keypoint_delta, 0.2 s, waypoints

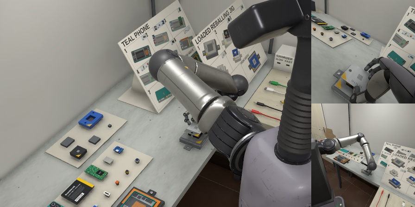R 90 857 964, -23 90 -37, -85 0 53, 30, tips 13 11 91, 13 68 92, 6 37 53, -9 36 47. Base. Camera 900, -3 61 79, 100 6 0

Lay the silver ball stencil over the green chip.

R500504500487499508513500492t500506499i501494499m500500500r500500500 B500500500
